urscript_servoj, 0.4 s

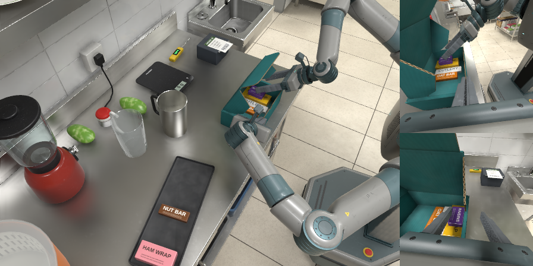R joints 119 11 -111 122 -124 86 126, 633 10 69, 82 -4 -57, -11 -99 -9, 86. L joints 92 60 -83 97 -40 71 -65, 574 210 73, -10 -82 -57, -99 12 0, 3. Torso joints 546. Base. Camera 460 981 968, 27 -55 -79, -91 -42 -1
servoj([2.0781, 0.1877, -1.9311, 2.1274, -2.1704, 1.4957, 2.1938]) # right
rq_move(83) # right
servoj([1.5972, 1.0485, -1.4409, 1.6974, -0.6915, 1.2383, -1.1303]) # left
rq_move(250) # left
set_torso([0.546])
set_base([0.000, 0.000, 0.0000])

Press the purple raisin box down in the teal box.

servoj([2.1018, 0.1169, -1.9471, 2.1397, -2.1488, 1.5782, 2.1959]) # right
rq_move(99) # right
servoj([1.5963, 1.0494, -1.4405, 1.6992, -0.6921, 1.2344, -1.1311]) # left
rq_move(247) # left
set_base([0.000, 0.000, -0.0001])
